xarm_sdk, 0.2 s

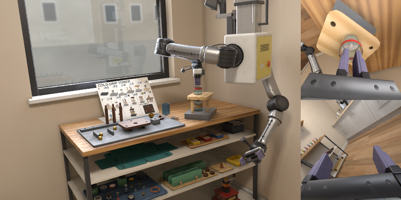R -97 238 682, -7 100 5, 85 8 -52, 94. L 365 -37 1033, 1 1 -100, 56 -83 0, 13. Base. Camera -595 1670 1344, 62 -76 -21, -78 -62 -6
right.set_servo_cartesian([-97.4, 237.7, 681.5, -84.7, -58.4, -0.7])
right.set_gripper_position(850)
left.set_servo_cartesian([364.9, -36.9, 1033.2, -179.9, -0.5, 34.0])
left.set_gripper_position(118)
base.move(0.0, 0.0, 0.0)

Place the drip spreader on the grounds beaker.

right.set_servo_cartesian([-97.5, 237.8, 681.6, -84.7, -58.4, -0.6])
left.set_servo_cartesian([374.3, -23.2, 1046.3, -180.0, -1.4, 37.7])
left.set_gripper_position(480)
base.move(0.2, -0.1, 0.0)
